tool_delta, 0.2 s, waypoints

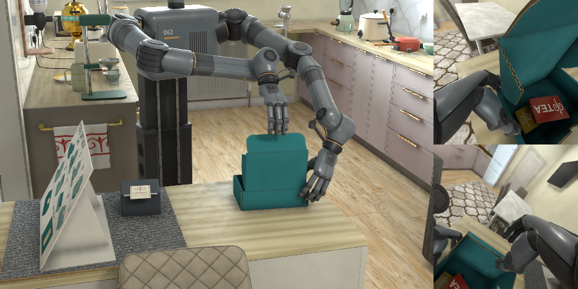R 187 543 1644, 1 99 -11, 15 -11 -98, 46, tips 17 15 123, 26 78 125, 6 78 125, -15 78 121. L 279 742 1670, -54 80 26, 2 -30 95, 84, tips 17 4 123, 28 -96 125, 6 -97 125, -17 -97 121. Base. Camera 1686, 0 34 94, 100 0 0

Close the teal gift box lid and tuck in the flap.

R517518502512500500499t500500500i500500500m500500500r500500500 L498500502501500500497t498497500i500500500m500500500r500500500 B500500500
